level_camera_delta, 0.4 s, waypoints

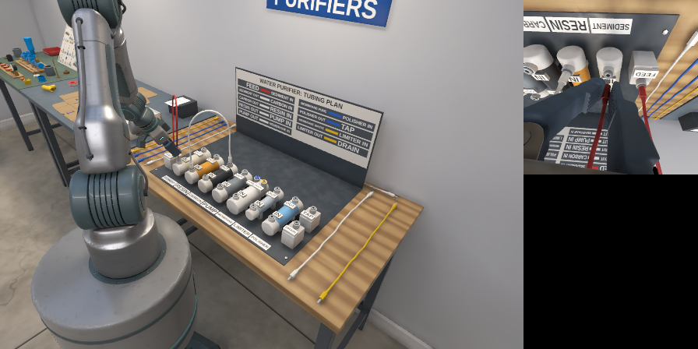R -307 617 1022, 38 86 34, -56 -8 82, 11. Base. Camera 727, 2 57 82, 100 -4 0

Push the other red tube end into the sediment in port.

R500522500501500500489 B500500500
